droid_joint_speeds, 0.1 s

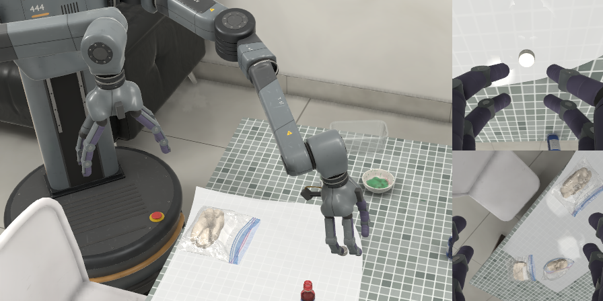R joints 106 19 -90 83 104 -97 -26, 670 17 359, 0 0 -100, 0 100 0, 151, tips 22 -87 176, 22 87 176, -22 87 176, -22 -87 176. L joints 78 34 -94 41 79 -67 -33, 841 490 49, 17 18 -97, -71 71 0, 46, tips 22 33 176, 22 -33 176, -22 -32 176, -22 32 176. Torso joints 407. Camera 1962 -198 1325, -75 26 -61, 37 93 -6

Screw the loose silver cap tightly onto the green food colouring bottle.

[0.00, 0.00, 0.00, 0.00, 0.00, 0.00, 0.00, 0.00, 0.000, 0.000, 0.000, 0.000, 0.000, 0.000, 0.000, 0.000, 0.000, 0.000, 0.000, 0.000, 0.00, 0.00, 0.00, 0.00, 0.00, 0.00, 0.00, 0.70, 0.000, 0.000, 0.000, 0.000, 0.000, 0.000, 0.000, 0.000, 0.000, 0.000, 0.000, 0.000, 0.000]
